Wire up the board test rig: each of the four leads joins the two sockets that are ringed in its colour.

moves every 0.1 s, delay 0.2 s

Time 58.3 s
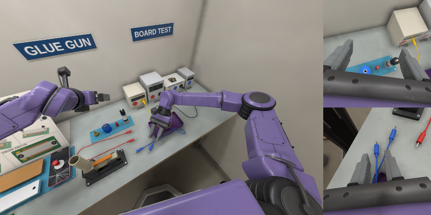C548 R491626313466566433411499545030e586572320 L427582341492567574599500511094e373558241 E487548

R498503494500503500500
R495507488500506499500
R493512482500509499500
R491515480500510500500
R492517483
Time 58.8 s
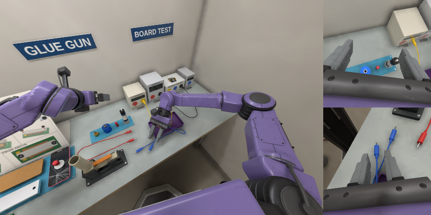C548 R490628311464566434412500548030e588573320 L427583341492567574599500511094e373558241 E487548

R494516487500505500500
R497512493
R499508496
hold
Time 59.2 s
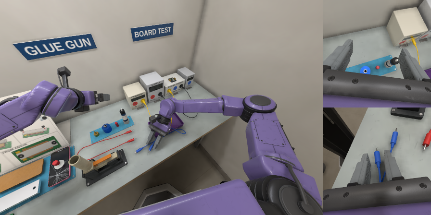C548 R488633306459566437416500555030e589576319 L427582341492567574599500511094e373558241 E487548

R500502500
hold
R500501500500500500470
hold
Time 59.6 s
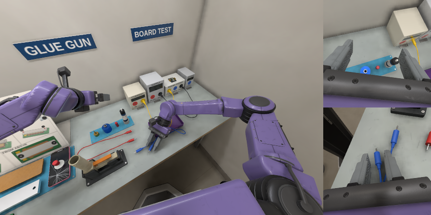C547 R488634305459567438417500555030e589576319 L427582341492567574599500511094e373558241 E487548

hold
hold
hold
hold
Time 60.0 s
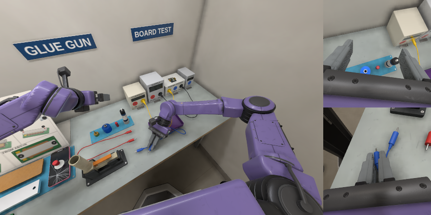C548 R488634305458566438417500555012e589576319 L427583341492567574599500511094e373558241 E487548

R502491504500503500500
R504480509500506500500
R508467520500512500500
R511461528500517500500
R515467536499522500500
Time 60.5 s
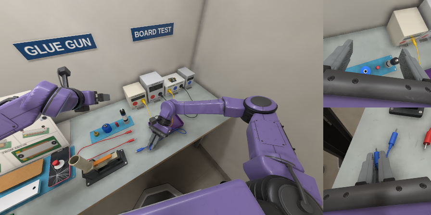C548 R488631307456567440419499558011e592574318 L427583341492567574599500511094e373558241 E487548

R517478540499524500500
R518489542500525500500
R519495542500525500500
R520498543500525500500
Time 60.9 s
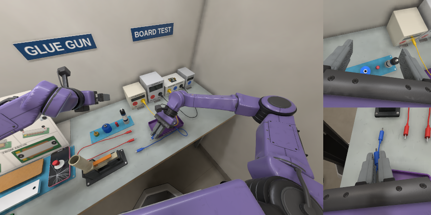C547 R493621318443566451435500576011e602572313 L427582341492567574599500511094e373558241 E487548

R520499543500525500500
R520499544500526500500
R520499544500526500500
R521499544501526500500
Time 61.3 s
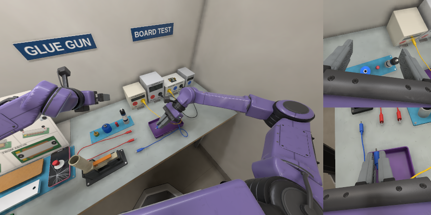C547 R499620332432566468458500591011e609572307 L427582341492567574599500511094e373558241 E487548

R522499544501525500500
R522500544500525500500
R522500544500525500500
R522500544500525500500
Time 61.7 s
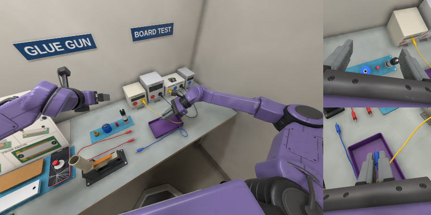C547 R505620346426566489485500599011e613572303 L427582341492567574599500511094e373558241 E487548

R522499544500525500500
R523498544500526500500
R524499544500526500500
R524499543500526500500
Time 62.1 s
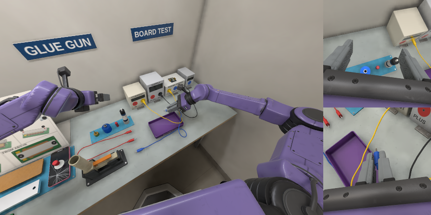C548 R512620360426566509513500599011e616571300 L427582341492567574599500511094e373558241 E487548

R524499543501525500500
R524499543501525499500
R524499543500525499500
R524498544500526500500
